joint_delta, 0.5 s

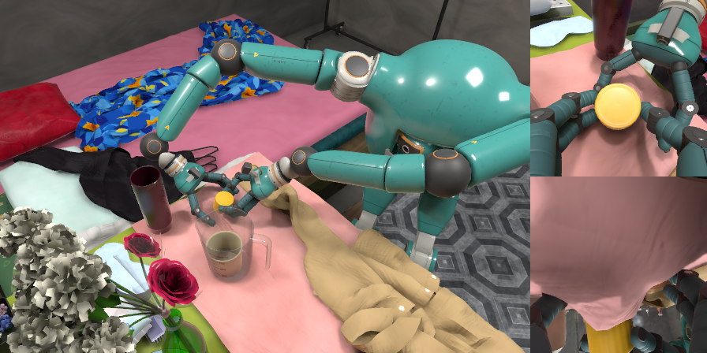R joints 98 97 -104 71 -17 81 -30, 448 -441 21, -6 75 -66, -100 -2 7, 96, tips 0 -57 146, 12 55 147, -12 58 146. L joints 128 -4 -94 65 -133 33 -17, 456 -414 69, 38 -73 -57, -85 -51 9, 41, tips 0 29 145, 12 -30 147, -12 -29 147. Torso joints 338. Camera 1004 -11 835, -62 -33 -71, -46 89 -1

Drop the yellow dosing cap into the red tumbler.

R497497498498499498501507t500495499i500504499m500500500 L539518509520542507490485t500477492i500520494m500519495
